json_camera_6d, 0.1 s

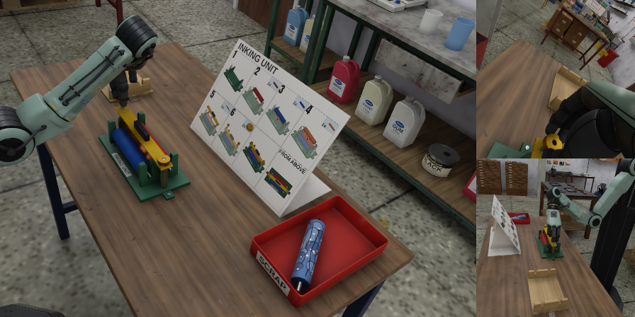R -314 -166 1112, -12 75 66, -41 -64 65, 19, tips 19 38 148, 31 76 150, 7 76 150, -14 51 67. Camera 776, 12 -75 -66
{"arm": {"position": [-0.314, -0.166, 1.112], "rotation": [-0.905, 0.189, -0.381, -0.408, -0.640, 0.651], "gripper": 0.019, "thumb": [0.019, 0.038, 0.148], "index": [0.031, 0.076, 0.150], "middle": [0.007, 0.076, 0.150], "ring": [-0.014, 0.051, 0.067]}}

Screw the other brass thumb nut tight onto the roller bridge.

{"arm": {"position": [-0.316, -0.160, 1.117], "rotation": [-0.905, 0.189, -0.382, -0.409, -0.639, 0.651], "gripper": 0.005, "thumb": [0.021, 0.066, 0.137], "index": [0.029, 0.060, 0.144], "middle": [0.007, 0.062, 0.144], "ring": [-0.014, 0.051, 0.067]}}
